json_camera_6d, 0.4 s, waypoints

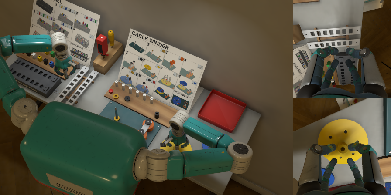R 138 221 1820, -1 58 82, 10 -81 58, 39, tips 0 -27 123, 27 0 123, 0 26 123, -26 0 123. L -384 -117 1893, -1 58 82, 18 80 -57, 28, tips 0 21 123, 21 0 123, 0 -21 123, -21 0 123. Base. Camera 1675, 1 -57 -82
{"right": {"position": [0.138, 0.221, 1.820], "rotation": [-0.995, -0.084, 0.053, 0.099, -0.812, 0.576], "gripper": 0.039, "thumb": [0.000, -0.027, 0.123], "index": [0.027, 0.000, 0.123], "middle": [0.000, 0.026, 0.123], "ring": [-0.026, 0.000, 0.123]}, "left": {"position": [-0.384, -0.117, 1.893], "rotation": [0.983, -0.144, 0.117, 0.185, 0.803, -0.566], "gripper": 0.028, "thumb": [0.000, 0.021, 0.123], "index": [0.021, 0.000, 0.123], "middle": [0.000, -0.021, 0.123], "ring": [-0.021, 0.000, 0.123]}, "base": [0.000, 0.000, 0.000]}

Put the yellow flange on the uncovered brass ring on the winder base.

{"right": {"position": [0.136, 0.236, 1.846], "rotation": [-0.995, -0.085, 0.055, 0.101, -0.812, 0.576], "gripper": 0.031, "thumb": [0.000, -0.022, 0.123], "index": [0.022, 0.000, 0.123], "middle": [0.000, 0.021, 0.123], "ring": [-0.022, 0.000, 0.123]}, "left": {"position": [-0.384, -0.117, 1.893], "rotation": [0.983, -0.144, 0.117, 0.185, 0.803, -0.566], "gripper": 0.028, "thumb": [0.000, 0.020, 0.123], "index": [0.021, 0.000, 0.123], "middle": [0.000, -0.021, 0.123], "ring": [-0.021, 0.000, 0.123]}, "base": [0.000, 0.000, 0.000]}
